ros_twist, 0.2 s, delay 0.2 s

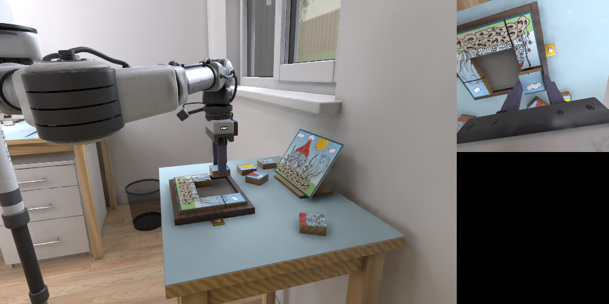R 665 -38 793, 0 0 -100, 3 100 0, 44. Base. Camera 504 -657 1013, 27 92 -28, 96 -29 -2

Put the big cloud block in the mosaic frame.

twist: {linear: {x: 0.000, y: 0.000, z: -0.019}, angular: {x: 0.00, y: 0.00, z: 0.00}}
gripper: {position: 0.036}
cmd_vel: {linear: {x: 0.000, y: 0.000}, angular: {z: 0.00}}
